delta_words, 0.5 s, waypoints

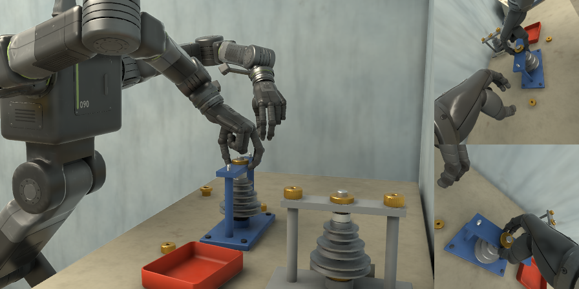R 49 208 1059, 2 100 -1, 94 -2 -35, 37, tips 15 22 124, 23 74 125, 5 74 125, -10 41 58, -21 40 52. L 119 165 1237, 0 100 0, -16 0 99, 42, tips 15 -18 124, 24 -75 125, 6 -76 125, -10 -40 66, -21 -39 60. Base. Camera 1168, 0 15 99, 100 1 0

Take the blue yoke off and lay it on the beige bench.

R up 39 tipaway 0 close 15t505545479i498475492m500476491r500501499l500501499 L left 1 tipaway 0 close 1t500500500i500500500m500500500r500500500l500500500 B500500500
